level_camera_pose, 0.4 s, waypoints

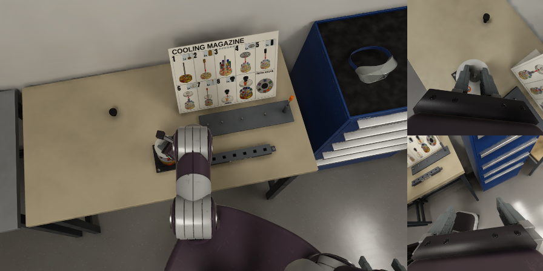R 532 1146 -4, -3 73 68, 99 10 -7, 94. L -141 1239 407, -52 79 33, 54 0 84, 27. Base. Camera 1396, 0 94 33, 100 0 0
R633787249497573568599510493094 L465810352448579533554500584027 B500500500

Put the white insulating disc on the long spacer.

L465810352448579533554500584042
